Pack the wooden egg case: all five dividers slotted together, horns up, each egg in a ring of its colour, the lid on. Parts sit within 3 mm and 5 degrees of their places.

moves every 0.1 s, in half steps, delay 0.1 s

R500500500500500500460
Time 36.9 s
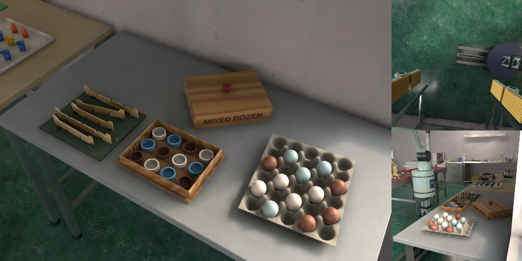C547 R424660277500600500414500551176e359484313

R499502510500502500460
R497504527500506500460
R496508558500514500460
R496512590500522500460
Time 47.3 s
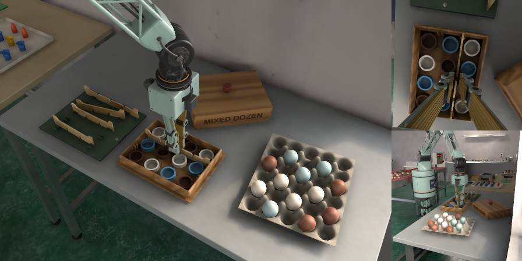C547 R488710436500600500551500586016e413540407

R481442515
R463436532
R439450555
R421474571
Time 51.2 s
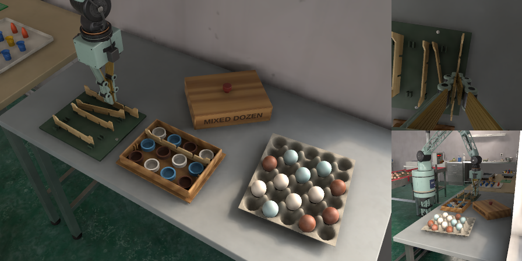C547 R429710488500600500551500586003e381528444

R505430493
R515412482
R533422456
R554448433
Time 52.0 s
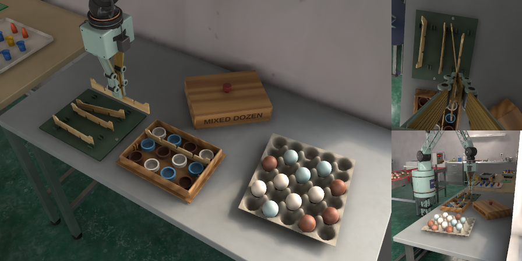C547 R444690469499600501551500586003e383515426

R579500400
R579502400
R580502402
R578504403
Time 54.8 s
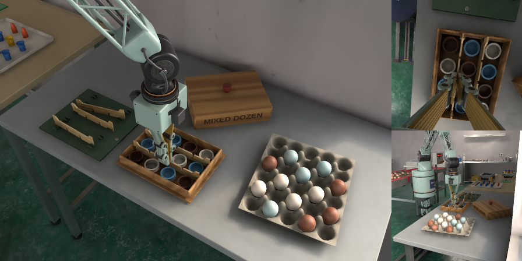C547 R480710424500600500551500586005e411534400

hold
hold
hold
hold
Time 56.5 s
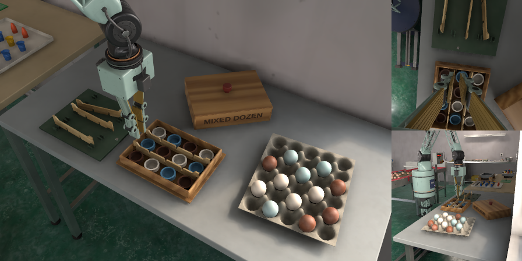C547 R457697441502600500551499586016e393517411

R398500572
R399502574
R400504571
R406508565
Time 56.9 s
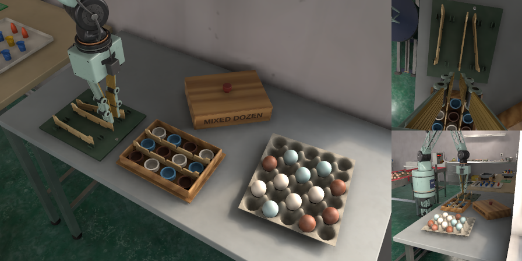C547 R435697456502600499551500586016e382512422

R424514553
R448518539
R474516519
R491510508
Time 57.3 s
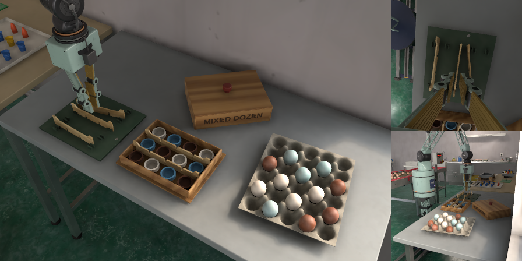C547 R419699467502600499551500586016e374511432

R500504500
hold
hold
R502508499
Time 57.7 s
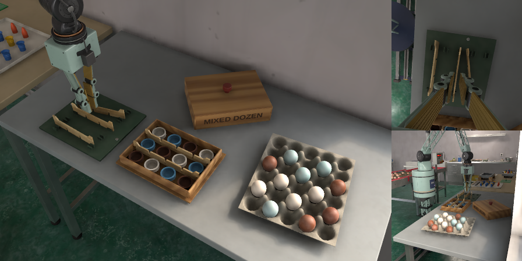C547 R418700468501600500551500586016e374512433

R500516500
R501530502
R501538502
R500536500
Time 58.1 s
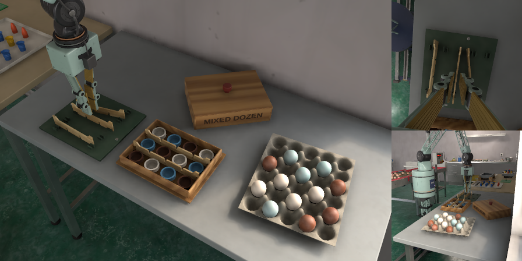C547 R418704468500600500551500586016e376514434

R499528498
R500516500
R500510500
R500504500
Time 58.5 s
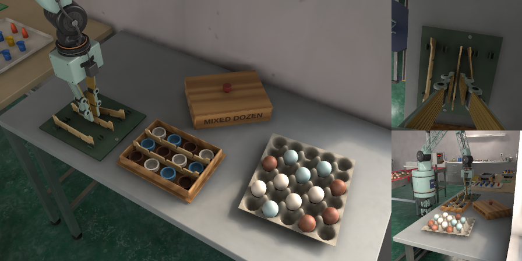C547 R418710468500600500551500586016e379519436

hold
R500500500500500500484
hold
hold
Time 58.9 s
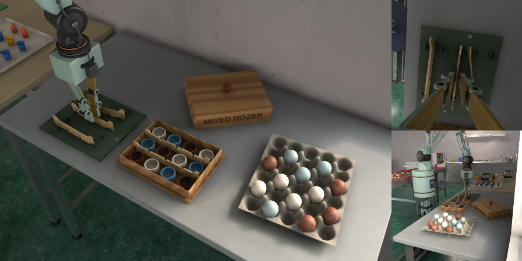C547 R418710468500600500551500586015e379519436

hold
hold
hold
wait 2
R500484500
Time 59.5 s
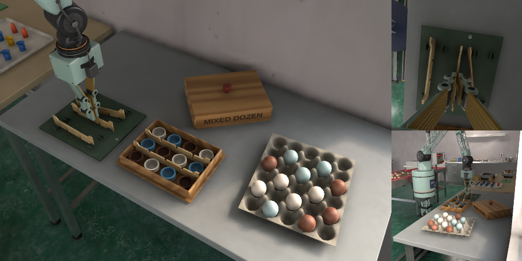C547 R418710468500600500551500586003e379519436

R502462499
R507432496500496500500
R517414490501488502500
R542422473499474503500
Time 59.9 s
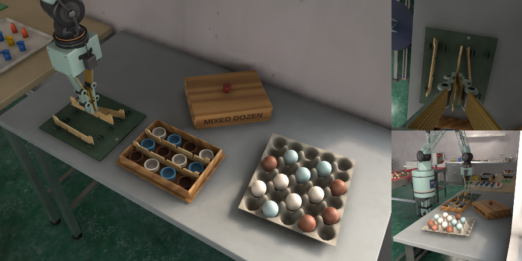C547 R419700468501600500549499587003e376514433

R571446459499462503500
R594476446498450501500
R604492441498442501500
R608502439499440498500
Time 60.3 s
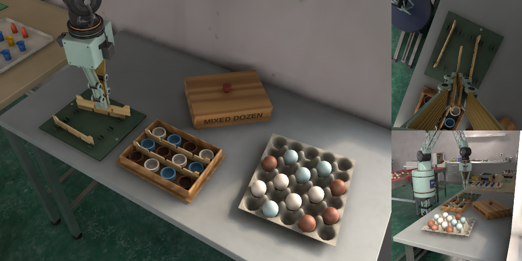C547 R434690459499600501521500598003e378508422

R608502439500440496500
R607502437500440496500
R607502437500440496500
R607504437500440496500
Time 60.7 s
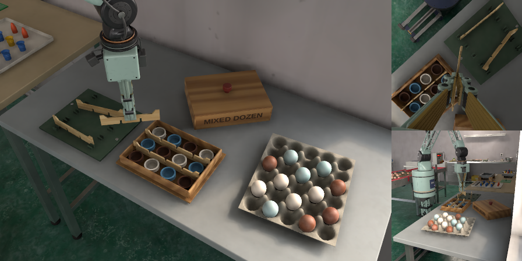C547 R454690448498600501482499598003e390514412

R607502437500440496500
R608502439500440496500
R606508440498440497500
R599518444500444496500
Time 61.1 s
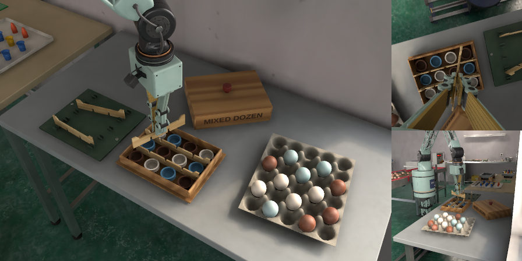C547 R479690433498600501437498577003e401522403

R589528449500452496500
R563536462499466494500
R538538478499478494500
R516530491
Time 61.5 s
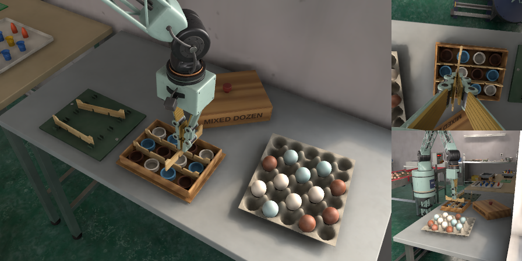C547 R495696423498600501416498554003e412533397

R505514497
R500506500499500498500
hold
hold
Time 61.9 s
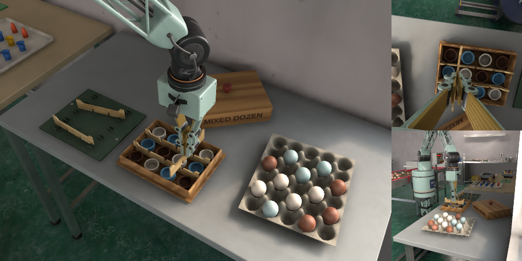C547 R497699423500600500414500552003e413535397

R498500501
hold
R498500501
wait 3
R500504500
R500510500
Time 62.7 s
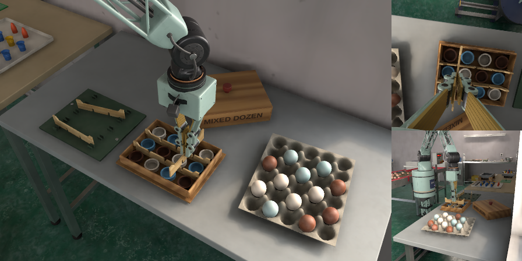C547 R497699423500600500415500552003e413535397

R500522500
R500530500
R500534500
R500532500
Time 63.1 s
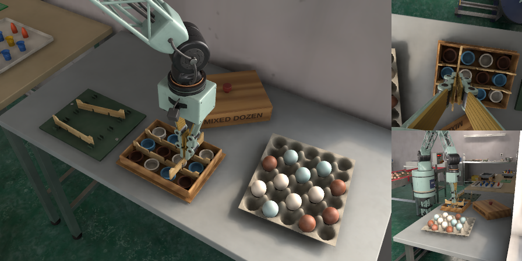C547 R496703423499600500415499552003e415538397

R500530500
R500526500
R500516500
R500506500
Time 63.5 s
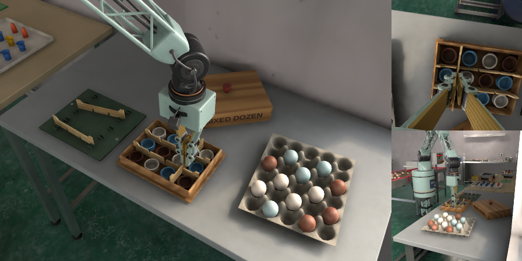C547 R496710423499600500415499552003e417542398

R500502500
hold
hold
R500502500500500500510
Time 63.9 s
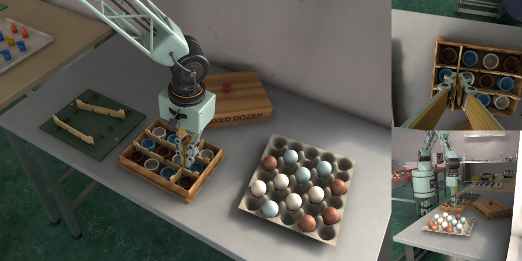C547 R497710423500600500414500552003e417542398

hold
hold
hold
hold
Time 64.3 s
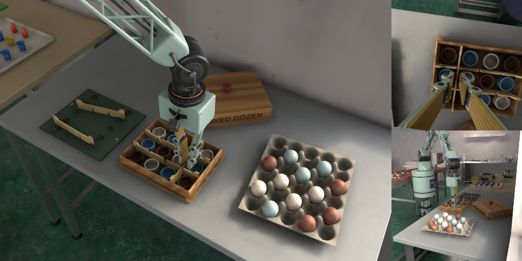C547 R497711423500600500414500552016e417543398

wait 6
R500482500
R497464502
R480442514500508500500
R461438529500520500500
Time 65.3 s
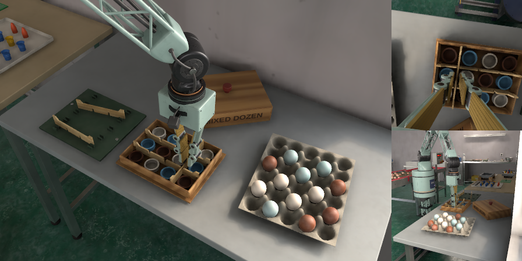C547 R496707423500600500414500552016e416540397

R436450550498534501500
R413474566498544501500
R400494575499550503500
R398496576499552503500
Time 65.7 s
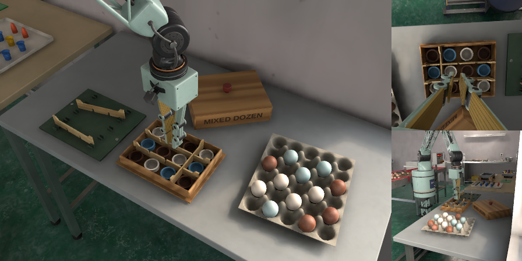C547 R484697432501600500428501570016e406528403

R397498575499552503500
R397500577500552504500
R396500576502552503500
R400500575502552503500
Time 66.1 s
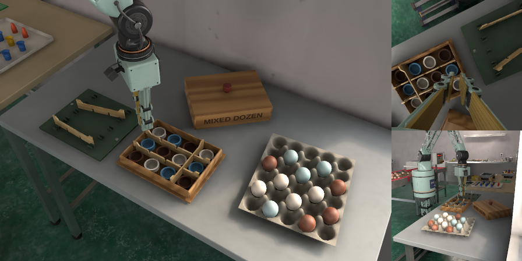C547 R462697448501600499460501592016e395521415

R398500576502552503500
R398502576502552503500
R399502574502550503500
R406508570502548503500
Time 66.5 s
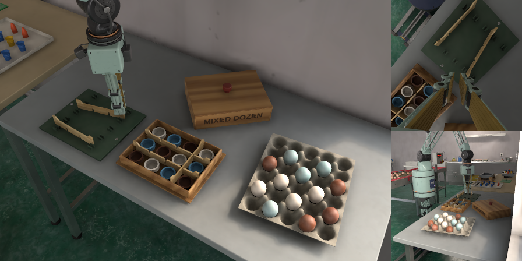C547 R440697464502600500498500600016e383516426

R424514557500540504500
R448518541502528503500
R472516523502514503500
R489510509
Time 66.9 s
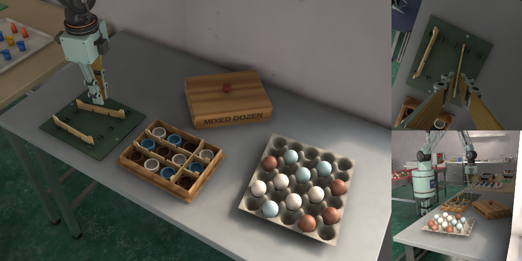C547 R425699476501600499525501597016e375515436

hold
hold
R502500499501500502500
hold
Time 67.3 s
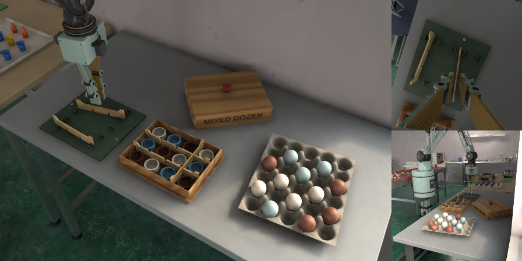C547 R423700478500600500528500596016e375516437

R500502500
R500506500
R500516500
R500528500
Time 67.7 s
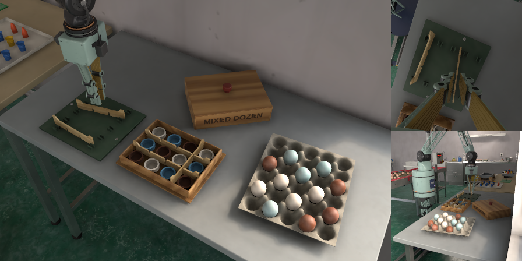C547 R423701478500600500528500596016e375516437

R501538502
R501536502
R500530500
R499516498
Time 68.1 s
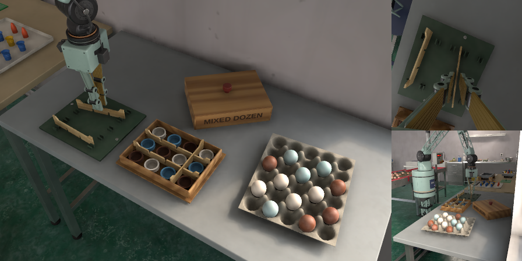C547 R423708478500600500528500596016e378521439

R500508500
hold
hold
R500500500500500500484
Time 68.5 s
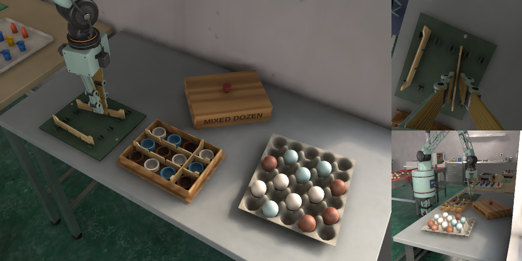C547 R423710478500600500528500596016e379523440

hold
hold
hold
hold
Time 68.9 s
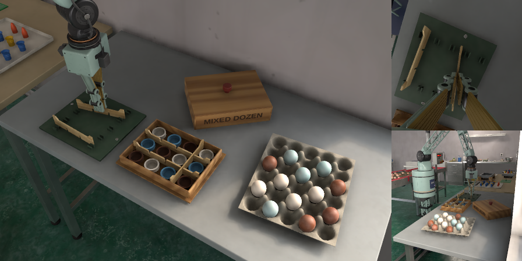C547 R423710478500600500528500596003e379523440

hold
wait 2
R500484500
R500462500
R506432494500496500500
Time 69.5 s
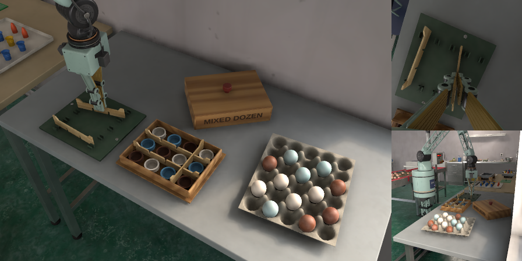C547 R423708478500600500528500596003e379522440

R515414487500490500500
R539422468499476503500
R564446450499462503500
R585476435499450503500
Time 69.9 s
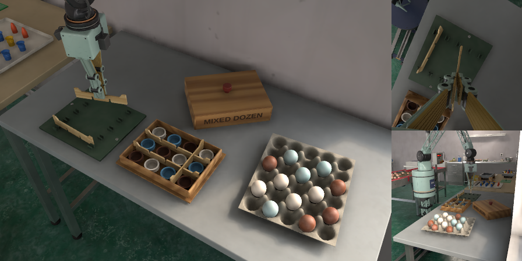C547 R428692473500600500516499599003e374512432

R594492426500444500500
R599500423499442498500
R599504423498440497500
R598502426498440497500
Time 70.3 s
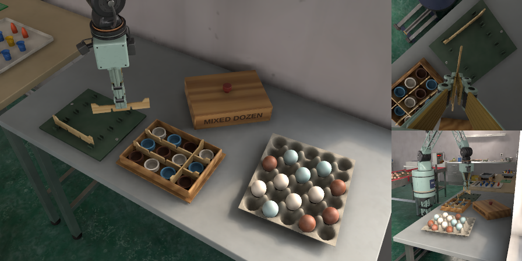C547 R448690458498600501475499597003e384513420

R597502424500442496500
R597502424500442496500
R595506425500442496500
R589516431498446497500
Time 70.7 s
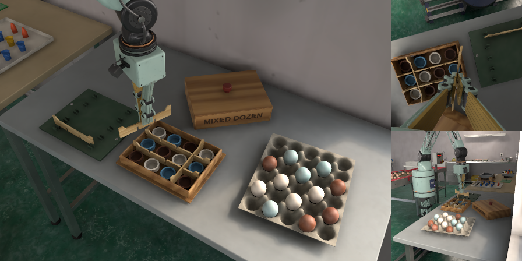C547 R468690442498600501436498577003e395519410

R580530438498452497500
R558536456498464497500
R535536473499478494500
R515526489
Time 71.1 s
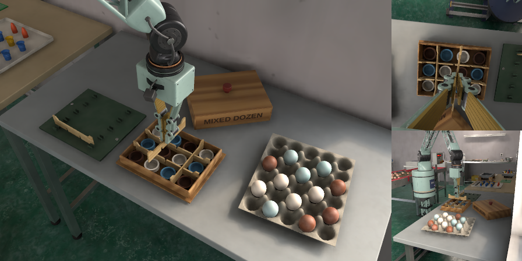C547 R483696431497600501416497554003e406527402

R503516498
R500506500499500498500
hold
hold
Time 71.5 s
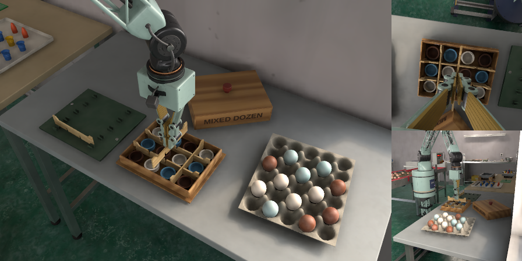C547 R484699430500600500414500552003e407529402

hold
R501504502
R501510502
R500520500
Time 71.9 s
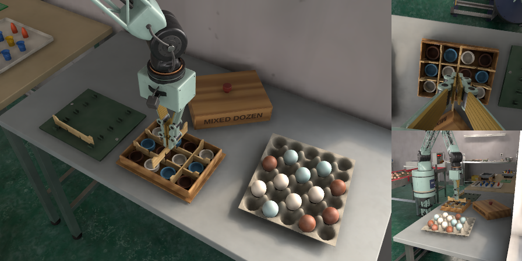C547 R484700430500600500414500552003e408530402

R500530500
R500534500
R498536501
R498530501
